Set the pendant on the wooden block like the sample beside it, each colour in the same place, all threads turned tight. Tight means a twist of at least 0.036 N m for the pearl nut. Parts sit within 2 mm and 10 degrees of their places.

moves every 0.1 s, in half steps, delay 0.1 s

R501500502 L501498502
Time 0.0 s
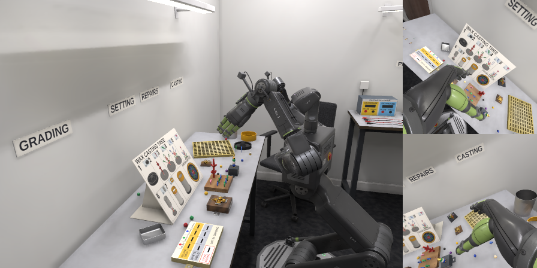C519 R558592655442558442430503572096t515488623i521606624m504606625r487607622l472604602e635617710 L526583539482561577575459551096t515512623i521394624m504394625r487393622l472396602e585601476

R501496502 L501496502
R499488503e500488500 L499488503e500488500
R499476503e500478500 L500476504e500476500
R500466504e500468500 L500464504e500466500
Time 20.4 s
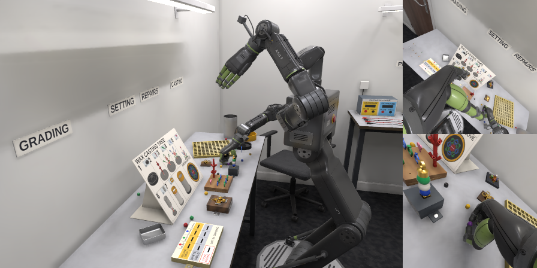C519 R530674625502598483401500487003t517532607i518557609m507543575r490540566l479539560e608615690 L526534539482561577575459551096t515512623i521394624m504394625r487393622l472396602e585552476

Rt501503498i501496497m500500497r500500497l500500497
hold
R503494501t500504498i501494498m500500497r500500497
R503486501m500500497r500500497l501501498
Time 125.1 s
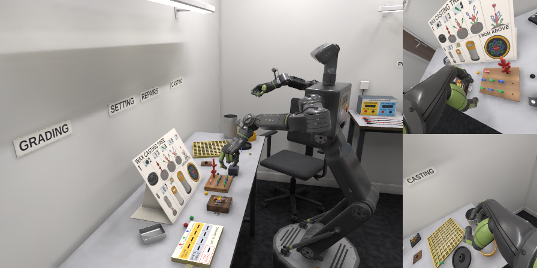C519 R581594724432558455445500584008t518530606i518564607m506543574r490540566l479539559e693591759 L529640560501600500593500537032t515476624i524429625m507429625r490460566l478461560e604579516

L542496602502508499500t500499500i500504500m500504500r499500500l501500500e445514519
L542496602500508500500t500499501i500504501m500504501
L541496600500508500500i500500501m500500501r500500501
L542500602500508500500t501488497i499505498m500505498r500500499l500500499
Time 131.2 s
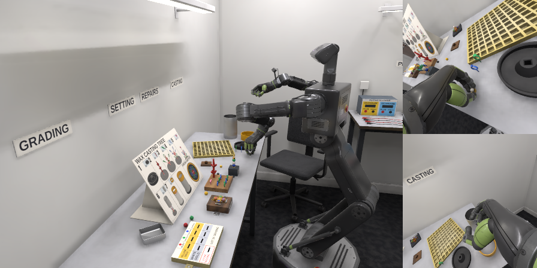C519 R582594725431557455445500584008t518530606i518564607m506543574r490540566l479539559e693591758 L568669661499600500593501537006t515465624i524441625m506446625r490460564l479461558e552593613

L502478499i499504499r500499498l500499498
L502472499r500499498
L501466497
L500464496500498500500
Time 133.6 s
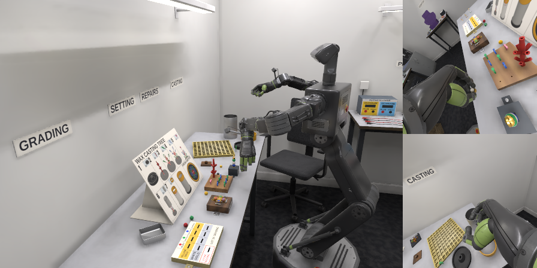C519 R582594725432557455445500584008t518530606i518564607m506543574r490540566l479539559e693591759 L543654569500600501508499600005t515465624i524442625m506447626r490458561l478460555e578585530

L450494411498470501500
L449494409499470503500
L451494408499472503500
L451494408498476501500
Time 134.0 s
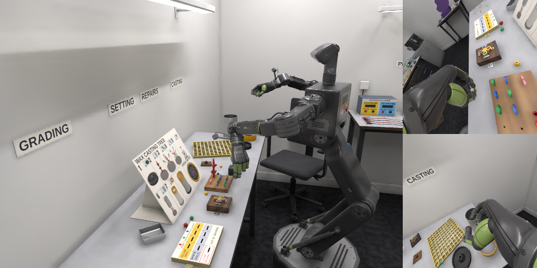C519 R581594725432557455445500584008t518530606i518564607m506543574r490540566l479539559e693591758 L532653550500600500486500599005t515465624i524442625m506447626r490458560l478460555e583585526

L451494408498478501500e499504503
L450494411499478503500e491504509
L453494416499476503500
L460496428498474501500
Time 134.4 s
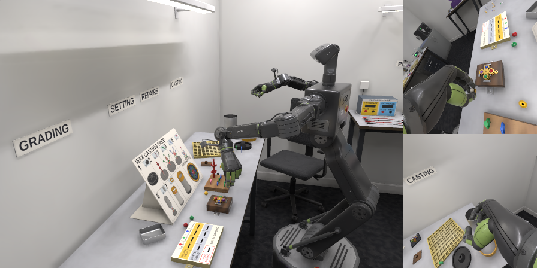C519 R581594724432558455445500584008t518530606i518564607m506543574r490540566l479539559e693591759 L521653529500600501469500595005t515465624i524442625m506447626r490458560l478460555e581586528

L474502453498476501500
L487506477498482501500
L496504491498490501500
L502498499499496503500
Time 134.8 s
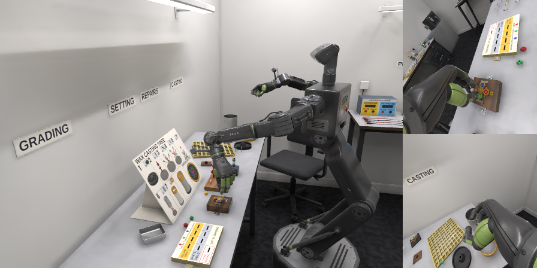C519 R581594725432558455445500584008t518530606i518564607m506543574r490540566l479539559e693591759 L515654520501600500454500589005t515465624i524442625m506447626r490458560l478460555e576585532

L503496501
hold
hold
hold
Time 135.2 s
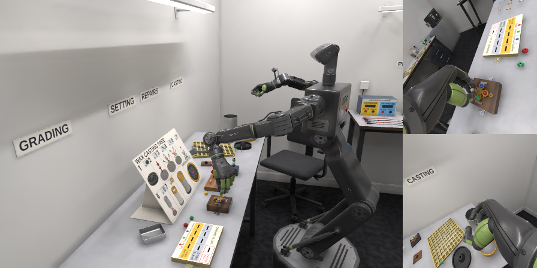C519 R581594725432558455445500584008t518530606i518564607m506543574r490540566l479539559e693591759 L515654520500600500453500588005t515465624i524442625m506447626r490458560l478460555e576585531

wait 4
L503496503
L504496505
hold
hold
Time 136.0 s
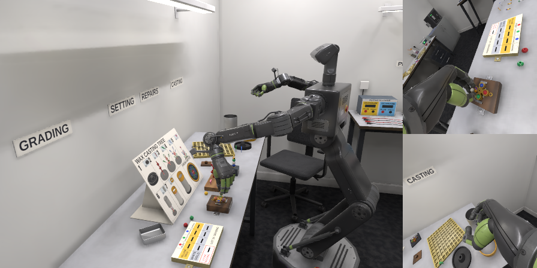C519 R581594725432558455445500584008t518530606i518564607m506543574r490540566l479539559e693591759 L515654521500600500453500588005t515465624i524442625m506447626r490458560l478460555e576585531

hold
L497500497
L491502495
L494508496
L498512496
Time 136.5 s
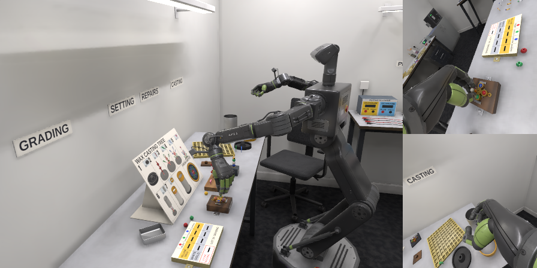C519 R581594725432558455445500584008t518530606i518564607m506543574r490540566l479539559e693591759 L514655520500600500453500588005t515465624i524442625m506447626r490458560l478460555e575585533

L502512499
L503506501
L502502499
L500500500
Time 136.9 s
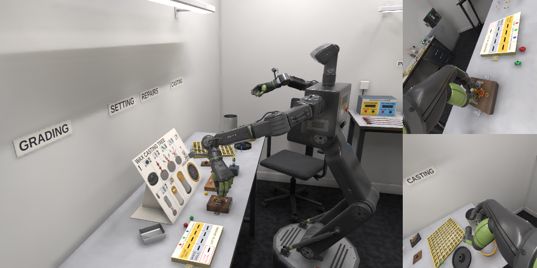C519 R581594725432558455445500584008t518530606i518564607m506543574r490540566l479539559e693591759 L513657520500600500453500588005t515465624i524442625m506447626r490458560l478460555e574585533

hold
L503498503
hold
L505496502
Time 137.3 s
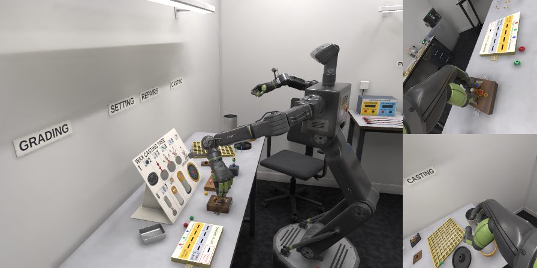C519 R581594725432558455445500584008t518530606i518564607m506543574r490540566l479539559e693591759 L513658520500600500453500588005t515465624i524442625m506447626r490458560l478460555e574586534

L506496499
L505498497
L503498497
hold
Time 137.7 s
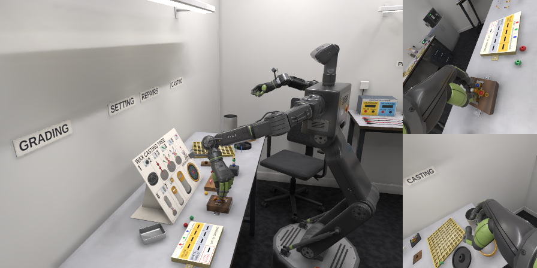C519 R581594725432558455445500584008t518530606i518564607m506543574r490540566l479539559e693591759 L514658520499600500453500588005t515465624i524442625m506447626r490458560l478460555e574586533

L500498500
hold
L501498502
L503500503
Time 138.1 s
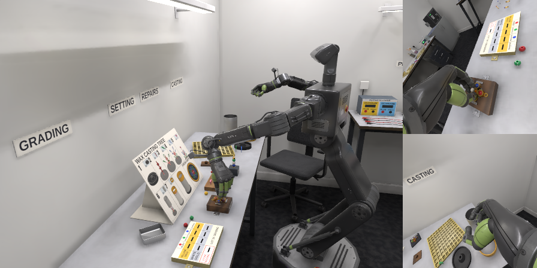C519 R581594725432558455445500584008t518530606i518564607m506543574r490540566l479539559e693591759 L513658520500600500453500588005t515465624i524442625m506447626r490458560l478460555e573586534

hold
L504500500
hold
hold
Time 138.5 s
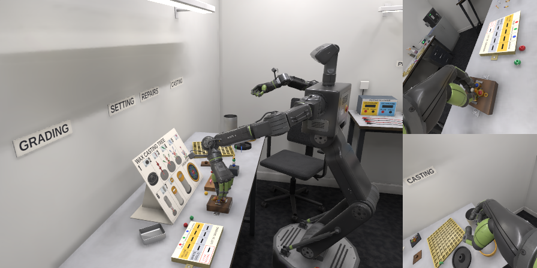C519 R581594725432558455445500584008t518530606i518564607m506543574r490540566l479539559e693591759 L513659520500600500453500588005t515465624i524442625m506448625r490458560l478460555e574586534

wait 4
L503500501500546500500t500494499i499505499
L503500503501594497500t500493498i499505498r500500498l500499499
Re500500500 L505500502502612499500t500492498i499506498m500501499l500499498e588508438
L505502502502612499500t501491497i499508497m500502498r500499497
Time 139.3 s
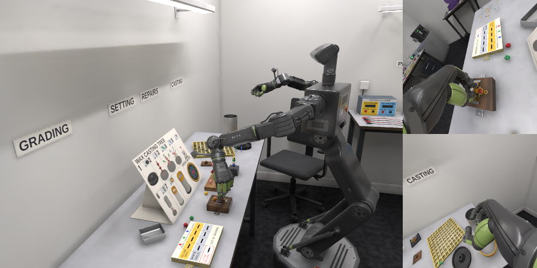C519 R581594725432557455445500584008t518530606i518564607m506543574r490540566l479539559e693591759 L513658520500600500494500600004t515463624i524441626m506448625r490458560l478459554e585586525

L504502505502616499500t501491497l500499498
L504502505502616499500i498509497m500502499r499499498e592504460
L504502505502616499500t501493498i498509497
L505502506503610501500i498509497l500500499e559478480
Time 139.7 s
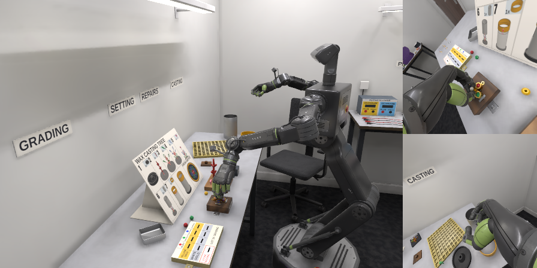C519 R582593724432557455445500584008t518530606i518564607m506543574r490540566l479539559e693591758 L514658519501600500570499571002t515461623i524440626m507448625r490457557l478458552e604587516

Re500496500 L505502506503592501500e529462491
L505504506500570500500r500499499
L503502507500558500500t502495499
L504502509502556499500
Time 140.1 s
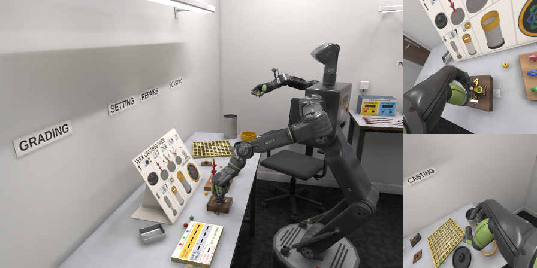C519 R582594724432558455445500584008t518530606i518564607m506543574r490540566l479539559e693590759 L514658519500600500598500518002t515460623i525439626m506448625r490457556l478458551e608581515

L503502507502556499500i497511497
L503502507502556499500
L504502509502556499500i497512496m500501500
L504502509502558499500
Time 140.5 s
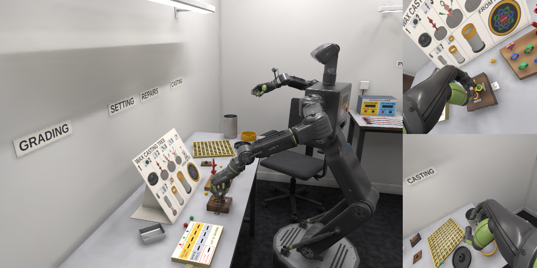C519 R582594724432557455445500584008t518530606i518564607m506543574r490540566l479539559e693590759 L514658518500600500598500478002t516461624i524439626m506449624r490456556l478458551e607587515

L504504509501568497500
L504504509501582497500i499511496m500499501
L507502510502580499500
L507500510502550499500i498512496m501497502
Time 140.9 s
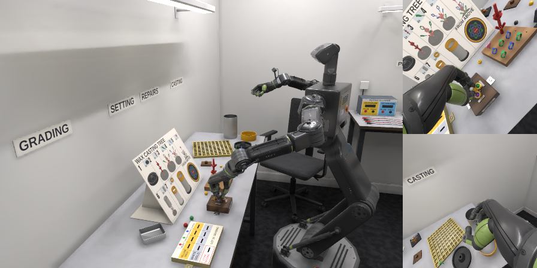C519 R582594724432558455445500584008t518530606i518564607m506543574r490540566l479539559e694590759 L513658518500600500575500433002t515462624i524441626m506450624r490456556l478458551e597593519

Lt501491497i498509497
L511500506499504498500
hold
hold
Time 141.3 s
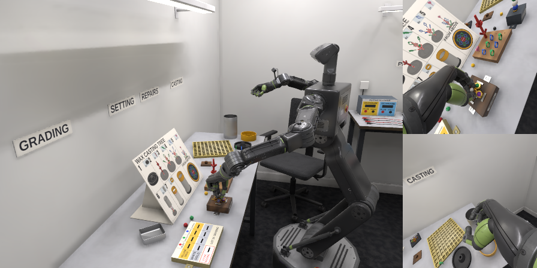C519 R581594724432558455445500584008t518530606i518564607m506543574r490540566l479539559e694590759 L513658519499600500565500424002t515463624i524442625m506450624r490456556l478458551e595593520

hold
hold
hold
hold
hold
hold
hold
hold
Lt503490497
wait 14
L509498505501500497500t501495499i499504499m500499501
L508496503501492497500t500501500i500499500m500499500
L508498503501462497500t500503500i500498500m500498500
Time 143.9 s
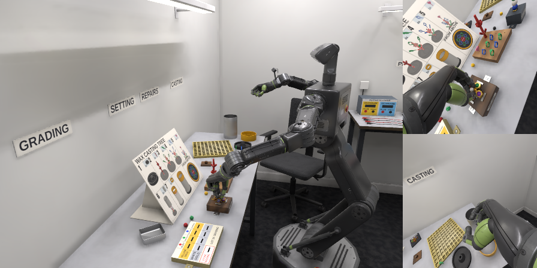C519 R581594724432558455445500584008t518530606i518564607m506543574r490540566l479539559e694590759 L513658519500600500565500424003t515463624i524441626m506450624r490456556l478458551e595593520

L508498503500430500500t500505500i500496500m500495500
L509498505500422500500
L507496506501432502500t500502500i500497500
L503498505501442502500m500498501
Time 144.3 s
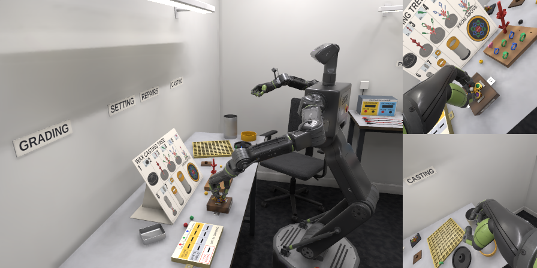C519 R582594724432557455445500584008t518530606i518564607m506543574r490540566l479539559e694590759 L514658518501600500590499456011t515468624i524438626m506446624r490456556l478458551e605590516

L503500505500446500500m501499500e506456499
L503500505500448500500i500502500
L503498505500448500500e493464503
L503498505500448500500m500502499
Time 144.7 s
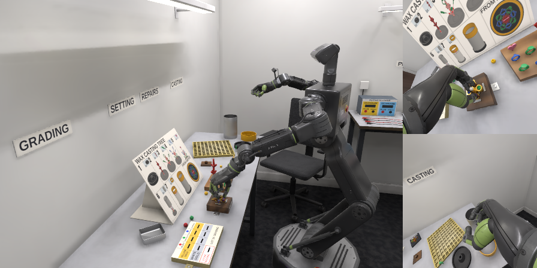C519 R581594724432558455445500584008t518530606i518564607m506543574r490540566l479539559e693590759 L514658519500600500600500501013t515468624i524437626m506442625r490456556l478458551e607579515

L501498506500448500500i500502499m500503499e495496503
L503500505500448500500
L502498504498440501500m500504499
L502498504498420501500
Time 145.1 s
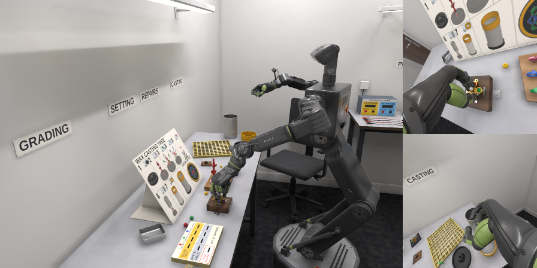C519 R582594724432557455445500584008t518530606i518564607m506543574r490540566l479539559e693591759 L514658519500600501592499538012t515468624i524439625m507442625r490456556l478458551e605579516

L500496504498402501500m499504499
L500496504498390501500i499500501
L499496503498384501500m499503499
L499496503498380501500m500502499
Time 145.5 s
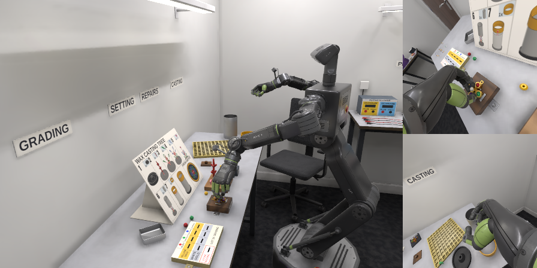C519 R582594724432558455445500584008t518530606i518564607m506543574r490540566l479539559e693591759 L514658520500600501543499590011t515468624i524438626m506445624r490456556l478458551e591582521

L500496504497380499500m500500499
L502496504497380499500m500494501r500501502l500501501
L502496504497382499500t500495500i500506500m501501502r500503510l501503509e414516572
L502496504498396501500m501501502
